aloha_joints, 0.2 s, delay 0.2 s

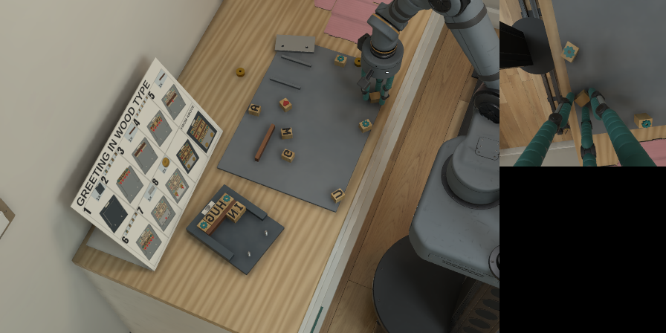R joints 88 -73 32 124 -7 28 35, 363 -235 33, 0 0 -100, 84 55 0, 36. Torso joints 724. Base. Camera 142 825 1644, 24 -40 -88, -91 -41 -6
[1.531, -1.272, 0.553, 2.172, -0.117, 0.483, 0.606, 0.28, 0.724, 0.000, 0.000, 0.000]

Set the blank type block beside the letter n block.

[1.533, -1.271, 0.553, 2.173, -0.115, 0.481, 0.605, 0.16, 0.724, 0.000, 0.000, 0.000]
